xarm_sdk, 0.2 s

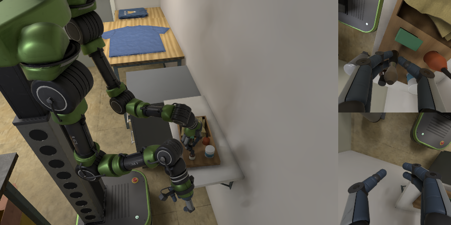R 379 -389 122, 0 0 -100, -43 90 0, 35, tips 0 -27 145, 12 25 147, -12 25 147. L 494 -84 61, -5 -4 -100, 95 30 -6, 10, tips 0 14 145, 12 -12 146, -12 -14 147. Base. Camera 290 -752 904, 11 74 -67, 99 -17 -2
right.set_servo_cartesian([379.1, -389.3, 121.8, 179.9, -0.3, -154.4])
right.set_gripper_position(235)
right.move_thumb(0.0, -26.5, 145.3)
right.move_index(11.5, 25.3, 146.5)
right.move_middle(-11.5, 25.5, 146.9)
left.set_servo_cartesian([493.6, -84.0, 61.3, -176.6, 1.3, 107.3])
left.set_gripper_position(67)
left.move_thumb(0.0, 13.9, 144.6)
left.move_index(11.5, -12.2, 146.1)
left.move_middle(-11.5, -14.1, 146.8)
base.move(0.0, 0.0, 0.0)

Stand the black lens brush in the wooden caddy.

right.set_servo_cartesian([379.2, -389.3, 121.8, 179.9, -0.3, -154.4])
right.set_gripper_position(237)
right.move_thumb(0.0, -26.9, 145.1)
right.move_index(11.5, 25.0, 146.5)
right.move_middle(-11.5, 25.6, 147.0)
left.set_servo_cartesian([493.7, -83.7, 51.1, -176.6, 1.3, 107.3])
left.set_gripper_position(0)
left.move_thumb(0.0, 0.8, 139.5)
left.move_index(11.5, -2.5, 142.6)
left.move_middle(-11.5, -0.3, 141.7)
base.move(0.1, -0.2, 0.0)
